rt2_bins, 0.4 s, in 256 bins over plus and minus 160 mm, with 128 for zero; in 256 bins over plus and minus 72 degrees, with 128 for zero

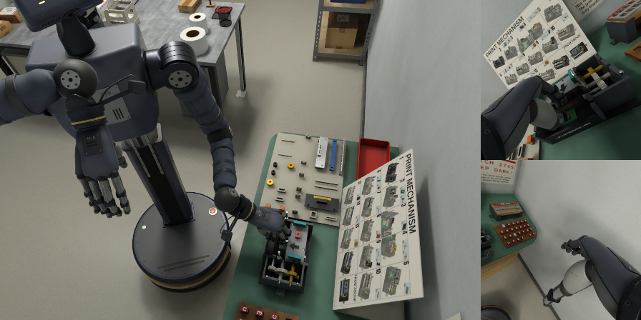R 434 73 476, 0 0 -100, 100 0 0, 96, tips 15 -12 123, 21 106 124, 4 106 125, -13 107 122, -28 104 102. L 447 405 56, 14 22 -96, -41 -87 -26, 13, tips 14 -33 125, 23 -60 126, 6 -61 125, -10 -43 56, -22 -42 51. Base. Camera 861 269 1020, -61 7 -79, 22 97 -8

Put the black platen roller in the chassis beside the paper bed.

0 128 128 128 128 128 128 0 128 128 128 128 128 128 128 128 128 128 128 128 128 128 128 128 128 137 128 128 128 186 128 132 128 128 122 128 128 124 128 127 128 131 128 129 130 128 128 128
